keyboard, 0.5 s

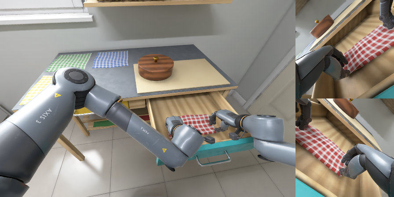R 327 509 320, -2 99 10, -22 -10 97, 18, tips 17 30 124, 25 64 124, 6 64 124, -13 40 66. L 125 516 293, -1 99 11, 9 11 -99, 18, tips 17 -29 124, 25 -64 125, 6 -64 124, -13 -40 67. Base. Head 0 45. Camera 1217, 0 71 71, 100 0 0

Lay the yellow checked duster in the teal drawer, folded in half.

R> a3 r39 w15 k2 l1 L> a3 r39 w16 k2 x1
